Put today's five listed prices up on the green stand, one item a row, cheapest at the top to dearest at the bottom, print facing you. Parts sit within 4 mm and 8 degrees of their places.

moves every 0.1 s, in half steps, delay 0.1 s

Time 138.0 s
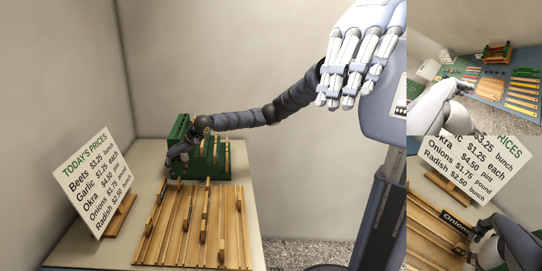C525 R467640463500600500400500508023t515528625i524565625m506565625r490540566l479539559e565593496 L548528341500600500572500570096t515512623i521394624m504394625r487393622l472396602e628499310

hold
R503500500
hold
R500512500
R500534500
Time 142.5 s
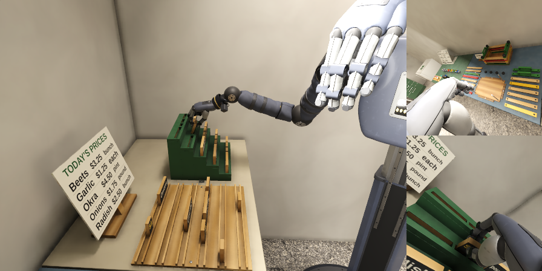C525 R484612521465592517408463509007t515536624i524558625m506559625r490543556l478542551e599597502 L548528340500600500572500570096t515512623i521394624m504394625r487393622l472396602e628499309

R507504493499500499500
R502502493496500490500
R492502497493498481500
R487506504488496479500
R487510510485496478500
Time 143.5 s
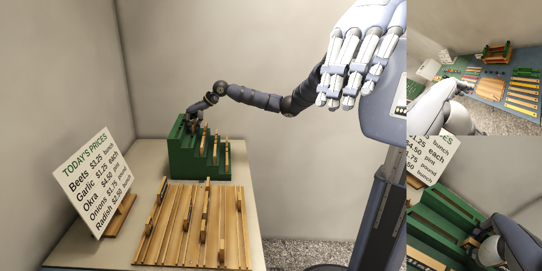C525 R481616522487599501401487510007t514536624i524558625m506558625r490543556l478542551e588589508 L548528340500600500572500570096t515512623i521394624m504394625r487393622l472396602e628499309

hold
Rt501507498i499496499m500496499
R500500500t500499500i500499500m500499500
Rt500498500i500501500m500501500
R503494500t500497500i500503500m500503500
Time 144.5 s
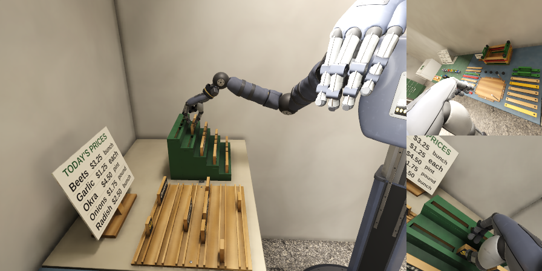C525 R481605517486599501402486510019t514530625i524564626m506564626r490541558l479540553e586587510 L548528341500600500572500570096t515512623i521394624m504394625r487393622l472396602e628499309

R480486401501500516500t500498500r500500503l500499504
R478500396501500513500t500499500r500500502l501499504
R477502395500498508500r500500502
R473508396499498501500r500500502
R468516397499498496500r500500502l500500501
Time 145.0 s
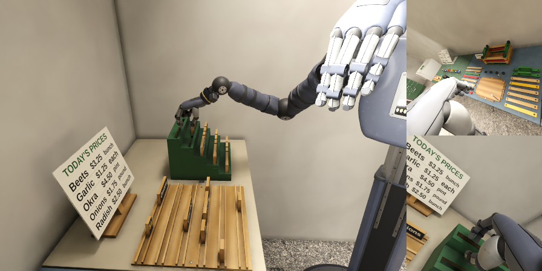C525 R474602490476597502403476509022t515528625i524566626m506565626r490540563l479539559e583591506 L548528340500600500572500570096t515512623i521394624m504394625r487393622l472396602e628499309

R464530404500498494500r500500502
R460540411500498492500
R454554423499498487500r500500501
R451564431499500484500
R449572441498500480500
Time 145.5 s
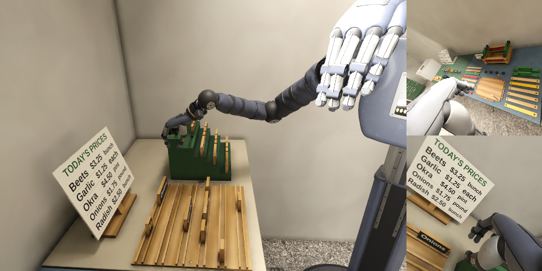C525 R463613466485599501402485508023t515528625i524566626m506565626r491540565l479539559e566592499 L548528340500600500572500570096t515512623i521394624m504394625r487393622l472396602e628499309

R449576447498498477500
R454584455498498483500
R465590464499500490500
R482584478499500496500
R495566491499500499500e498514480
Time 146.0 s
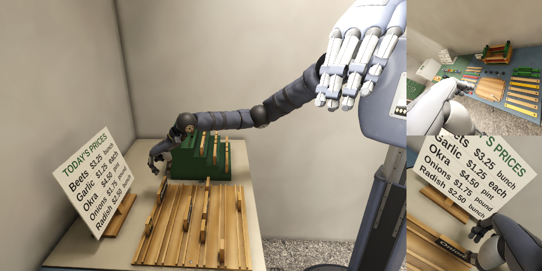C525 R452635454500600500400500508023t515528625i524566626m506565626r491540565l479539559e551591486 L548528340500600500572500570096t515512623i521394624m504394625r487393622l472396602e628499309

R500538500
hold
hold
R501500499
hold
hold
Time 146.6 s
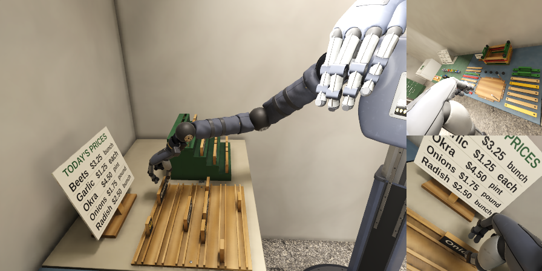C525 R451642453500600500400500508023t515528625i524566626m506565626r491540565l479539559e550593483 L548528340500600500572500570096t515512623i521394624m504394625r487393622l472396602e628499310

R500524500
R500544500t500505500i500494500m500495500
R501544499m500494500
R500530500t500505500i500493500m500494500
R500516500t500505500i500493500m500494500
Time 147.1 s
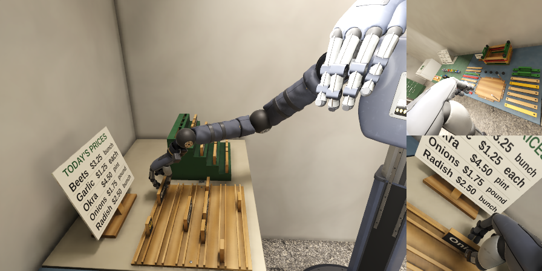C525 R452648453500600500400500508016t515531625i524562626m506562626r491540565l479539559e551595481 L548528340500600500572500570096t515512623i521394624m504394625r487393622l472396602e628499310

Rt500505500i500493500m500494500
Rt500500499i500496499m500496499
Rt501506498i499496498
Rt501513496i498495498m500496497r500500498l500501498
Rt502518494i498494497m500495497r500500497l501500497
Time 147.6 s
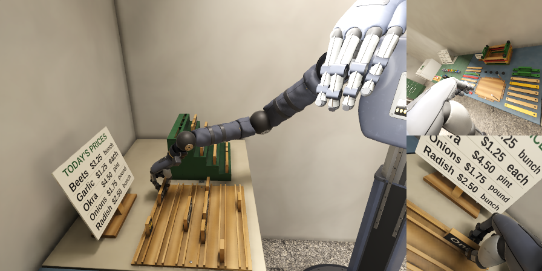C525 R451651453500600500400500508010t515532625i524556626m506556626r491540565l479539559e551596480 L548528340500600500572500570096t515512623i521394624m504394625r487393622l472396602e628499310

R501494499
R503470500i499492497m499493497r500500497l501501498
R501442501t501514495i499491497r500500497l501500498
R510416502m499492496l500500498
R523402503r499500497l500500498
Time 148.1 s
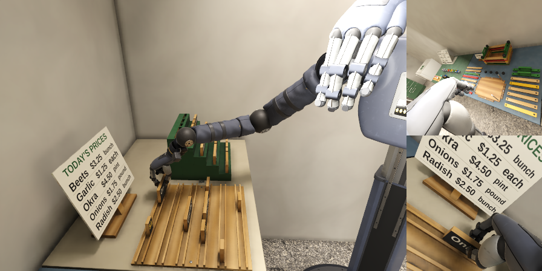C525 R452645453500600500400500508007t515535624i524557626m506557626r491540561l479540556e551594482 L548528340500600500572500570096t515512623i521394624m504394625r487393622l472396602e628499310

R541402505
R554408507r500501497l500501498
R562412510
R565414516
R564422533r499501499l500501498
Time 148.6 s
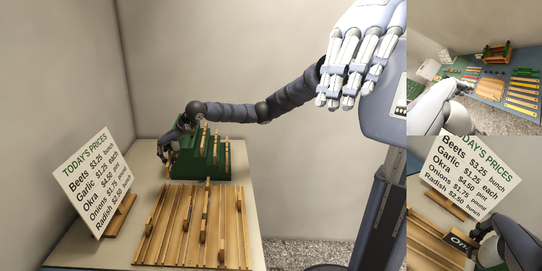C525 R463620455499600500400499508007t515535624i524556626m506557625r490540558l479540553e556590493 L548528340500600500572500570096t515512623i521394624m504394625r487393622l472396602e628499310

R560432551500500500500
R551446570501500507500
R542460587504500516500t502515496r500502499
R532478600508500526500
R525490604511502531500
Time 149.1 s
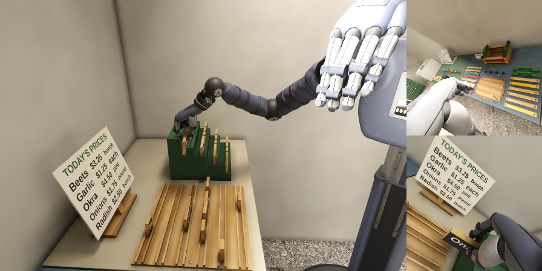C525 R477603470493600501401493508007t515535624i524556626m506557625r490542557l478541551e570591501 L548528340500600500572500570096t515512623i521394624m504394625r487393622l472396602e628499310

R523496605509502533500e599522508
R519500601509502530500e590516505
R515512582507502521500
R510522557503500511500
R504518527501500504500
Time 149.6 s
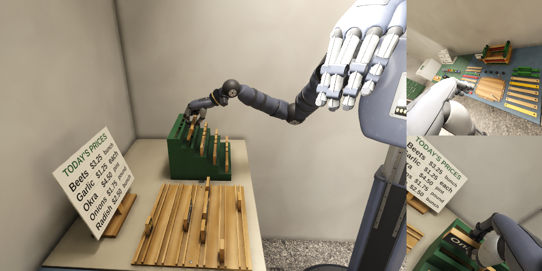C525 R482602496467594509406467508007t515534625i524556626m506557625r490543556l478541551e593596503 L548528340500600500572500570096t515512623i521394624m504394625r487393622l472396602e628499309

R500508508
hold
hold
hold
hold
R497520497499504496500
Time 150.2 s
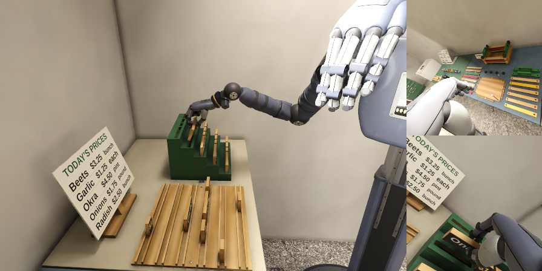C525 R483605500466593509407465507007t515534625i524556626m506557625r490543556l478541551e596597503 L548528340500600500572500570096t515512623i521394624m504394625r487393622l472396602e628499309

R494540497499508493500
R494538497499506493500t503516495m499493497
R499524499
R504510496
R510504493
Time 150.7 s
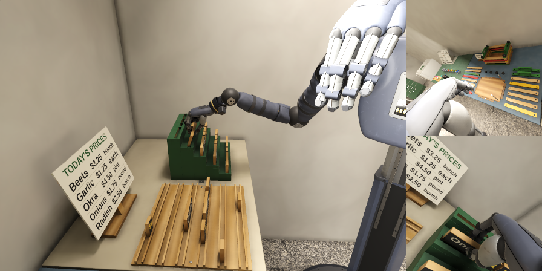C525 R482612500470595510406469511007t515535625i524556626m506557625r490543556l478541551e595599501 L548528340500600500572500570096t515512623i521394624m504394625r487393622l472396602e628499309

R502500493497500491500
R492502494496498482500
R486506500495498477500
R484512504492498477500
R483516505489498477500
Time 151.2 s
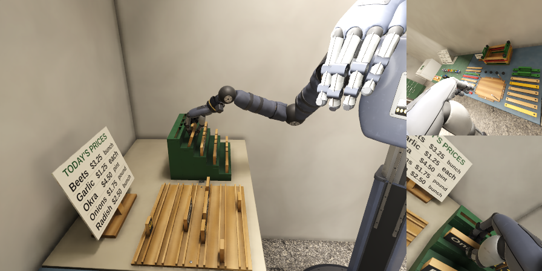C525 R482613499480598507403479511007t515534625i524556626m506557625r490543556l478541551e590596503 L548528341500600500572500570096t515512623i521394624m504394625r487393622l472396602e628499309

R486516505491498479500
hold
R499502501499500496500
hold
R500500500
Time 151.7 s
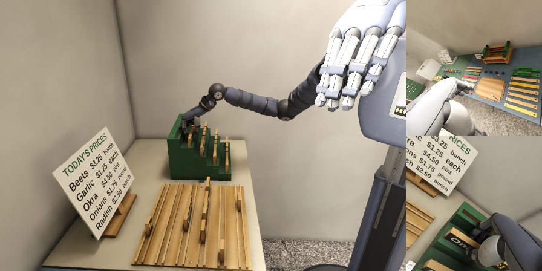C525 R479616500494600501401494511007t515535625i524556626m506557625r490543556l478541551e583592505 L548528340500600500572500570096t515512623i521394624m504394625r487393622l472396602e628499309

Rt502512496i498494498m500495498
Rt501504499i499498499m500498499
R503500500t500499500i500501500m500501500
R503498500t500498500i501502500m500502500
R503492500t500497500i500503500m500503500
R501468499t500496500i500504500m500504500
R504442490i499506500m500505500r500498503l500500503
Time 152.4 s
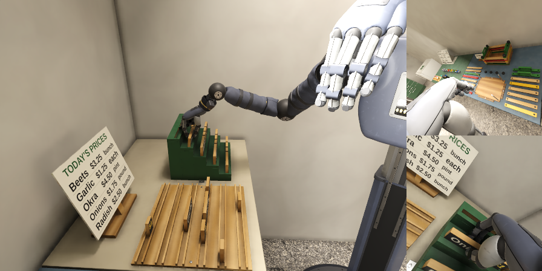C525 R479615500494600501401494511012t515532625i525559626m506560626r490543556l478541551e583592505 L548528340500600500572500570096t515512623i521394624m504394625r487393622l472396602e628499309

R516436462i500504500m500503500r500498506l500499503
R530452430500500497500i500503500m500502500r500499505l501498506
R539484410500498497500t501498500i500502500m500502500r500499503l500499503e503502497
R540520403499498496500r500500502e512512492
R539552410499498496500t500499500r500500502l500500502
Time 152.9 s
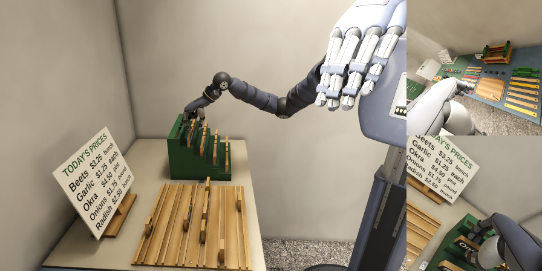C525 R485603487494600501401494511021t515529625i524565626m506564626r490541561l479540556e581590506 L548528340500600500572500570096t515512623i521394624m504394625r487393622l472396602e628499310

R533568419499496496500r500500502
R528580428497496494500r500500502
R527588436497498494500r500500502l500500502
R525594440499498496500r500500502
R522594448
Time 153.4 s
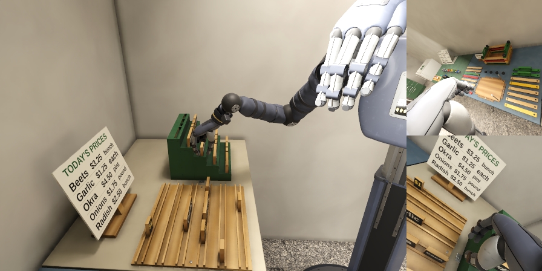C525 R494622466499600500400499508023t515528625i524566626m506566626r490541564l478540558e586598500 L548528340500600500572500570096t515512623i521394624m504394625r487393622l472396602e628499309

R515584464r500499501l501499501e523522478
R509568480
R504540496
hold
R500500500
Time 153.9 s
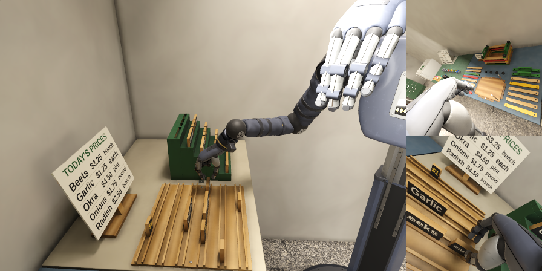C525 R497642457500600500400500508023t515528625i524566626m506566626r490540566l479539560e592603495 L548528340500600500572500570096t515512623i521394624m504394625r487393622l472396602e628498309

hold
R500502500
R500522503
R500542503t500505500i500494500m500495500
R500542500t500506500i500493500m500494500
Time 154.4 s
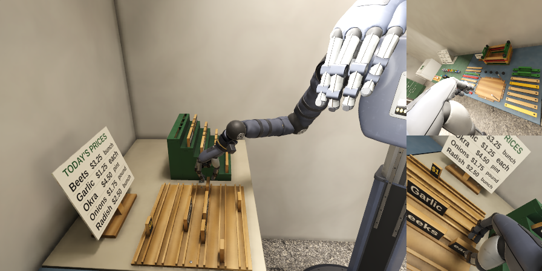C525 R497644457500600500400500508023t515528625i524566626m506566626r490540566l479539560e592604494 L548528340500600500572500570096t515512623i521394624m504394625r487393622l472396602e628499309

R500530500t500506500m500494500
R500514500t500506499i500493499m500494499
Rt500506499i500493499m500494499
Rt500501500i500498500m500496500
Rt501506498i499497499m500498499r500500499l500501499
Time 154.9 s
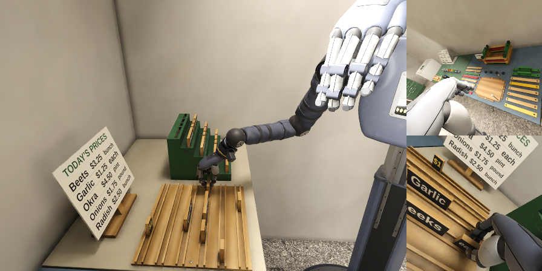C525 R497651457500600500400500508009t515534625i524558626m506558626r490540566l479539560e594605493 L548528340500600500572500570096t515512623i521394624m504394625r487393622l472396602e628499309

Rt501513496i498496498m500497498r500500497l500500498
Rt502517494i498493497m500495496l501500497
R500496500m500494497r500500497l501500497
R500472500i499491497m500492497r500500497
R500442500r500500497l501500497
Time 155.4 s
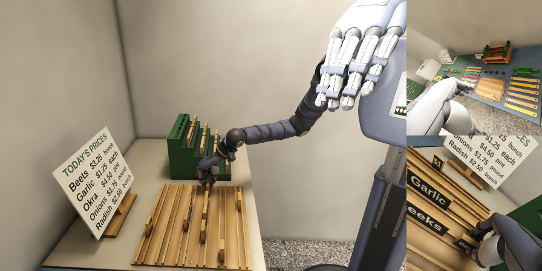C525 R497650457500600500400500508007t515536624i524558626m506558625r490540563l479539557e594605493 L548528340500600500572500570096t515512623i521394624m504394625r487393622l472396602e628499309

R500416500i498491497r500500497
R500400500
R500394500i498492497r500501497l500500498
R500396503e458474523
R494400520
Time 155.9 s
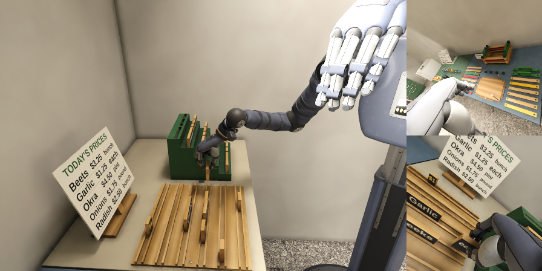C525 R497628458499600500400499508007t515535624i524557626m507558626r491540559l480539554e588601497 L548528340500600500572500570096t515512623i521394624m504394625r487393622l472396602e628499309

R488408542r499501498l500501499
R483424566
R478440582
R477448589r500502499l500501499
R475450590
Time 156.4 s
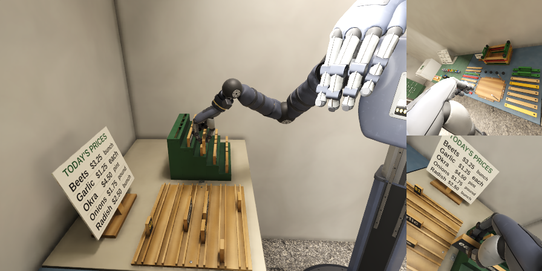C525 R493606471500600500400500508007t515535624i524557626m507558626r490541557l479540552e581594503 L548528340500600500572500570096t515512623i521394624m504394625r487393622l472396602e628499309

R475452593
R475456593
R475460596503500503500
R475466596504500507500
R475474598505502511500
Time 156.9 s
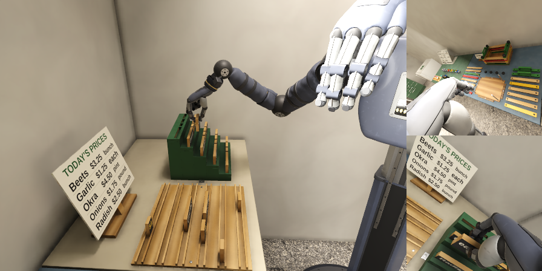C525 R487593496499600500400499507007t515535624i524557626m507558626r490543556l478541551e578587507 L548528340500600500572500570096t515512623i521394624m504394625r487393622l472396602e628499309

R477480600507502516500
R477486600508502523500e513498505
R477494600511502526500
R478502601511502526500
R478506601509502524500
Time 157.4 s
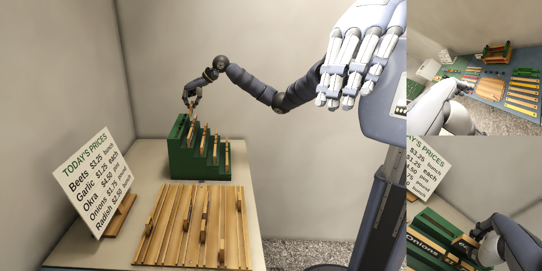C525 R480588523483598506402483508007t515535624i524557626m507558626r490543556l478541551e579586509 L548528340500600500572500570096t515512623i521394624m504394625r487393622l472396602e628499309

R477510600507502521500
R475514596505500517500
R481522576505500511500
R488528551
R494520525503502503500
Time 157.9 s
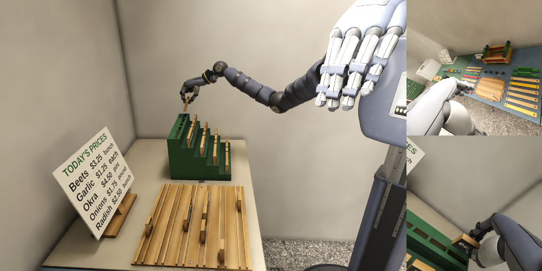C525 R474592549467594511406466507007t515535624i524557626m507558626r490543556l478541551e576585509 L548528341500600500572500570096t515512623i521394624m504394625r487393622l472396602e628499309

hold
hold
hold
Rt503514496m499492496l500501500
hold
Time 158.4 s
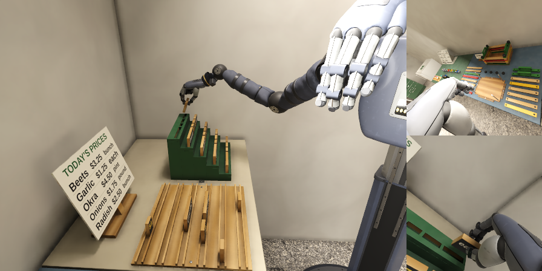C525 R473594552466593513407465507007t515535624i524557626m507558626r490543556l478541551e576584509 L548528340500600500572500570096t515512623i521394624m504394625r487393622l472396602e628499309

R499514499
R499534499501504501500
R499542499
R501530499500502503500
R503516497
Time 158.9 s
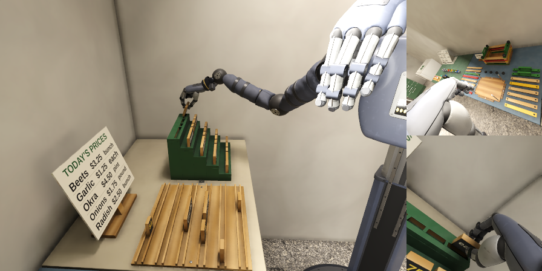C525 R472600552466593514407465509007t516535625i524557626m507557625r490543556l478542551e576587507 L548528340500600500572500570096t515512623i521394624m504394625r487393622l472396602e628499309

R507506493
R504500493499500493500
R497502494496500484500t501515495i498493498
R487504498493498479500
R486510505491498479500
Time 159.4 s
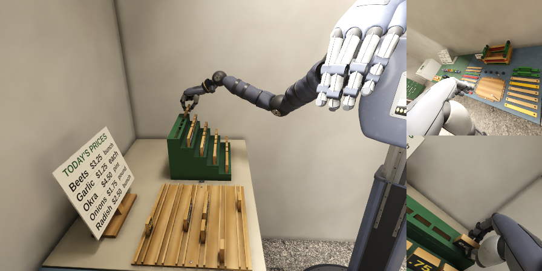C525 R473602551470594512406468510007t516535625i524557626m507557625r490543556l478542551e576587507 L548528340500600500572500570096t515512623i521394624m504394625r487393622l472396602e628499309

R486512508488498479500
R484516510488498479500
R487514507491498481500
hold
hold
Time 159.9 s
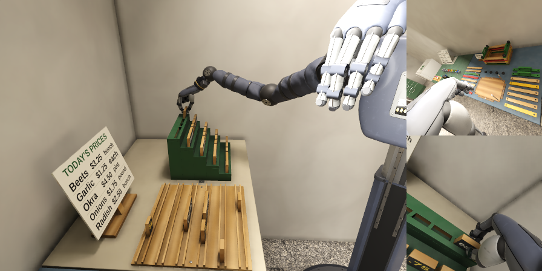C525 R470605552488599502401488510007t515535624i524557626m507557625r490543556l478542551e565576510 L548528340500600500572500570096t515512623i521394624m504394625r487393622l472396602e628499309

hold
Rt502511497i499495498m499494498
R501500499t501504499i500498499m500498499
Rt500499500i500501500m500501500
R503494500t500498500i500502500m500502500
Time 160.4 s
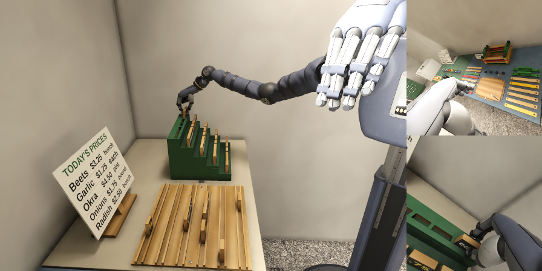C525 R470605552489599502401489509008t515535625i524558626m506558626r490543556l478542551e565575510 L548528340500600500572500570096t515512623i521394624m504394625r487393622l472396602e628499309

R501470499t500496500i500503500m500503500
R502444493t500496500i500504500m500504500
R506436463i500505500r500500503l501498502
R513448432m500503500r500499504l500499503
R516476410t501498500i500503500m500503500r500498507l501498506
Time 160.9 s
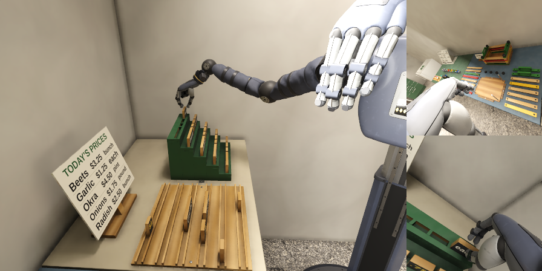C525 R471596549489599502401488510018t514530625i524563626m507563626r490543557l478541551e566574511 L548528341500600500572500570096t515512623i521394624m504394625r487393622l472396602e628499309

R516500399l500500504
R515512394r500500504e533536491
R515512394499500499500t500499500r500500502l500500502e528528492
R518512394r500500502
R517512393497498497500
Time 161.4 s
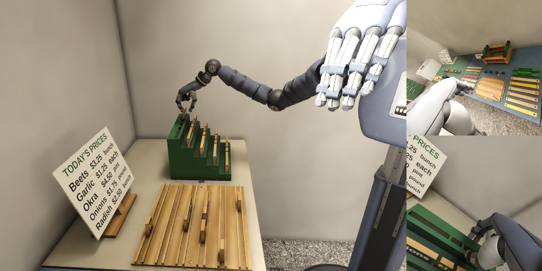C525 R475594523489599503401489510022t515529625i524565626m507566626r490541564l478540557e575583509 L548528340500600500572500570096t515512623i521394624m504394625r487393622l472396602e628498309

R515512394l500500501
R516514396499498496500r500499501
R516518396
R515522397499500496500l501499501
R515524397499500496500
